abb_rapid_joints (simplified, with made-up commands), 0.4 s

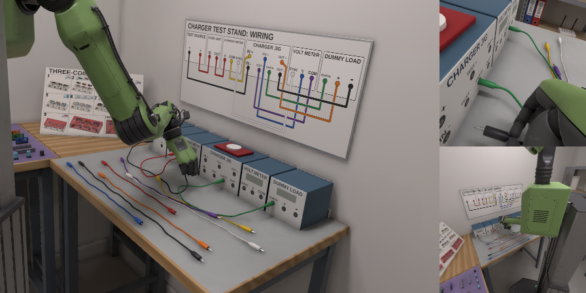R joints 0 30 88 -100 144, 370 -459 40, 32 -13 -94, -76 -63 -17, 0, tips 18 37 106, 19 53 108, 7 44 64, -10 42 57. Torso joints 873. Base. Camera -828 -574 536, 95 2 -31, 6 -99 11
MoveAbsJ [-0.5,29.7,88.4,-99.7,144.4], v10, fine, tool0;
g_MoveTo 0.0;
Set_thumb [17.7,36.6,106.3];
Set_index [18.9,53.0,108.1];
Set_middle [6.9,44.4,64.2];
Set_ring [-9.9,42.4,57.4];
Set_torso [873.1];
Set_base [0.0,0.0,0.0];

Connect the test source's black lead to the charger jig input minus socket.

MoveAbsJ [2.8,28.5,81.9,-93.4,142.2], v80, fine, tool0;
Set_thumb [17.7,42.1,103.3];
Set_index [19.9,47.5,105.1];
Set_middle [6.9,44.4,63.4];
Set_ring [-9.9,42.2,57.2];
